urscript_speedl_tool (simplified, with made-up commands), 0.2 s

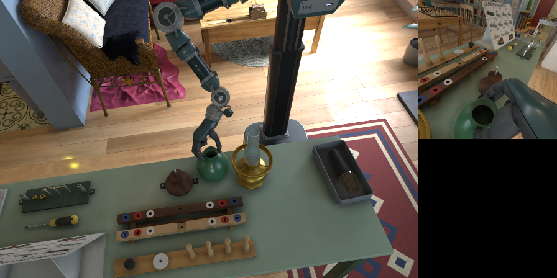R -72 968 637, 19 89 -42, -91 0 -43, 54, tips 15 9 125, 24 78 126, 7 77 126, -10 41 66, -21 39 59. Base. Camera 1067, -6 81 59, 100 8 0

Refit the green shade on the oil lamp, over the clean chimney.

speedl(in_tool([0.000, 0.000, 0.000, 0.00, 0.00, 0.00]), a=5)
rq_move(113)
set_thumb([0.000, 0.000, 0.000])
set_index([0.000, -0.015, 0.000])
set_middle([0.000, 0.000, 0.000])
set_ring([0.000, 0.000, 0.000])
set_little([0.000, 0.000, 0.000])
set_base([0.000, 0.000, 0.00])
